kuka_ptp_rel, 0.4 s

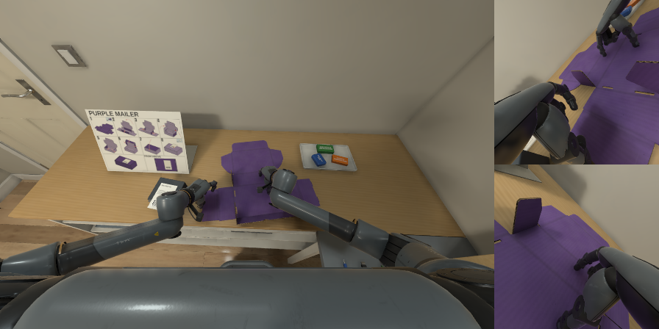R joints 15 37 -57 100 2 -52 56, 502 -88 17, 0 1 -100, 97 24 1, 57, tips 17 -4 123, 28 96 125, 6 43 75, -13 40 67. L joints 4 65 -60 120 -11 -36 68, 416 170 52, 10 -3 -99, -92 39 -11, 28, tips 18 -16 108, 27 -77 109, 6 -44 75, -13 -40 67. Torso joints 767. Base. Head 0 55. Camera 118 0 711, 58 0 -82, 0 -100 0

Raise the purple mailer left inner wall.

R: PTP_REL {A1 -0.05, A2 0.04, A3 0.02, A4 0.01, A5 -0.03, A6 0.08, A7 0.01}
R: GRIP(41.7)
L: PTP_REL {A1 -1.77, A2 -2.92, A3 1.50, A4 -9.75, A5 -3.05, A6 7.93, A7 0.92}
L: GRIP(28.3)
